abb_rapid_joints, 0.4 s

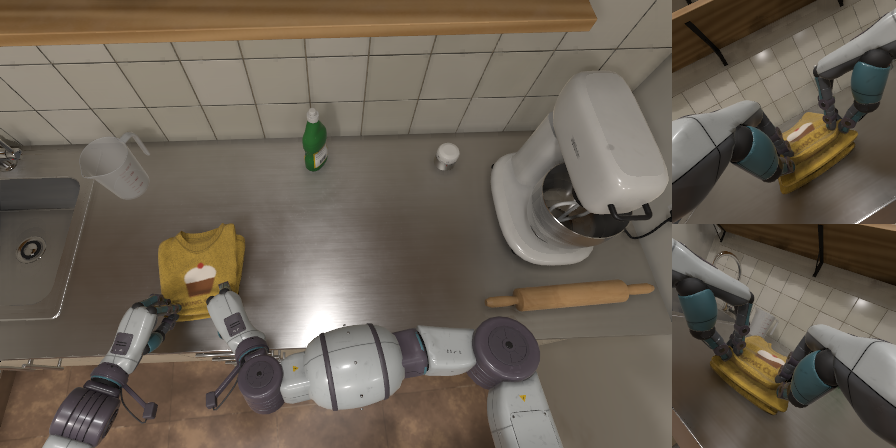R joints 110 -6 -92 103 12 -74 88, 588 454 73, 39 37 -84, 72 44 53, 0, tips 18 44 154, 29 62 155, 6 62 155. L joints 140 119 -114 127 59 -22 27, 552 572 71, 53 -8 -84, -85 -5 -53, 0, tips 25 -44 154, 32 -63 155, 7 -61 154. Torso joints 391. Camera 440 171 941, 40 6 -91, 14 -99 0
T_ROB_R: MoveAbsJ [109.9,-6.1,-92.2,103.2,11.7,-74.0,88.1], vmax, fine, tool0;
T_ROB_R: g_MoveTo 0.0;
T_ROB_R: Set_thumb [18.5,43.8,153.6];
T_ROB_R: Set_index [29.4,61.6,154.6];
T_ROB_R: Set_middle [6.2,62.1,154.7];
T_ROB_L: MoveAbsJ [140.2,118.9,-114.3,126.8,58.6,-22.1,27.2], vmax, fine, tool0;
T_ROB_L: g_MoveTo 0.0;
T_ROB_L: Set_thumb [25.0,-43.5,154.3];
T_ROB_L: Set_index [31.6,-62.9,155.1];
T_ROB_L: Set_middle [6.9,-60.5,154.5];
Set_torso [390.9];

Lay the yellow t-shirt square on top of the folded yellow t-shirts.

T_ROB_R: MoveAbsJ [110.8,-6.1,-92.1,104.0,12.6,-74.7,88.4], vmax, fine, tool0;
T_ROB_R: g_MoveTo 21.6;
T_ROB_R: Set_thumb [21.7,34.1,153.5];
T_ROB_R: Set_index [30.3,81.4,154.9];
T_ROB_R: Set_middle [6.1,82.1,155.5];
T_ROB_L: MoveAbsJ [139.9,119.5,-112.8,127.5,60.4,-23.1,25.9], vmax, fine, tool0;
T_ROB_L: g_MoveTo 21.9;
T_ROB_L: Set_thumb [21.2,-34.0,152.9];
T_ROB_L: Set_index [29.8,-81.1,154.3];
T_ROB_L: Set_middle [5.4,-82.8,154.9];
